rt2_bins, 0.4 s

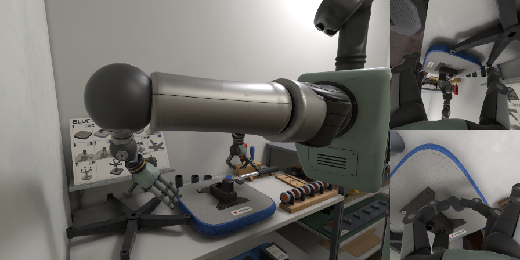R 565 -272 150, -1 1 -100, -78 -63 0, 16, tips 0 -18 129, 23 102 129, 0 16 131, -23 103 129. L 523 290 223, 7 -54 -84, 99 13 -1, 126, tips 0 76 145, 23 -74 147, 0 -74 147, -23 -74 147. Base. Camera -57 690 568, 69 -70 -17, -71 -70 -2

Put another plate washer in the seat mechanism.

0 90 50 128 128 130 58 222 128 128 128 128 128 128 128 128 128 128 128 128 128 128 128 128 128 128 0 128 128 128 128 128 128 128 128 128 128 128 128 128 128 128
